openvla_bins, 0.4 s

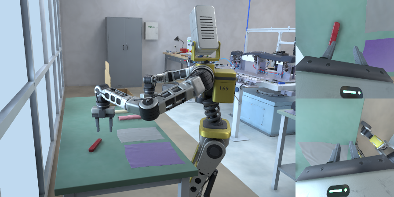R 12 85 1668, 1 98 18, 85 -10 51, 28. L -224 160 1345, 1 96 28, 100 0 -4, 55. Base. Camera 580, 2 -97 -25

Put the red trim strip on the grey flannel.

132 128 147 127 162 134 64 97 135 126 122 151 137 127 128 128 128
